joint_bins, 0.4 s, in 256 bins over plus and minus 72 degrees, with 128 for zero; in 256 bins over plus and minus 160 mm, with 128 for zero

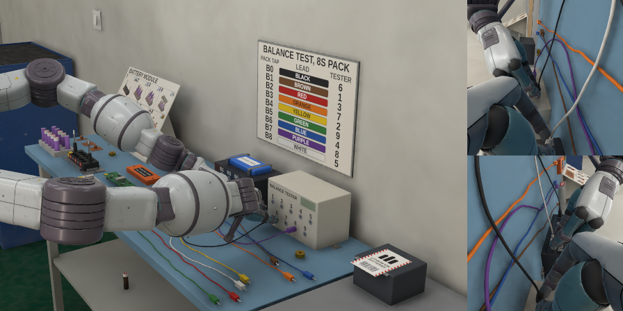R joints -53 117 76 77 154 -27 -133, 949 -442 39, 82 -2 -58, 8 99 7, 0, tips 21 46 152, 25 71 154, 9 56 79. L joints 136 0 -120 70 30 -16 27, 947 -300 39, 79 -6 -60, 1 100 -9, 0, tips 21 -46 152, 26 -72 154, 9 -56 78. Torso joints 276. Base. Camera -25 -1702 763, 53 78 -32, 83 -56 0

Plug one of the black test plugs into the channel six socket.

128 128 128 128 128 128 128 1 128 128 128 128 128 128 128 128 128 128 128 128 128 128 128 128 0 128 128 128 128 128 128 128 128 128 128 128 128 128
